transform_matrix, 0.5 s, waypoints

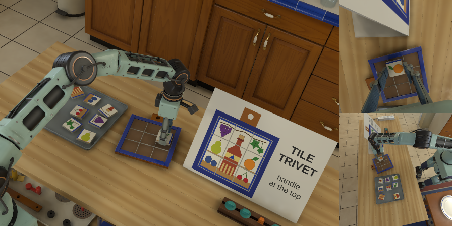R 673 -139 61, 0 -1 -100, -95 -32 1, 51. Base. Camera -316 -600 1223, 65 30 -70, 54 -83 14
matrix: 0.323 -0.946 -0.003 0.673 -0.946 -0.323 -0.014 -0.139 0.012 0.007 -1.000 0.061; gripper: 0.051
base: 0.000 0.000 0.000

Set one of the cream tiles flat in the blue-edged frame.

matrix: 0.323 -0.946 -0.002 0.668 -0.946 -0.323 -0.014 -0.144 0.013 0.007 -1.000 0.044; gripper: 0.048
base: 0.000 -0.001 0.000
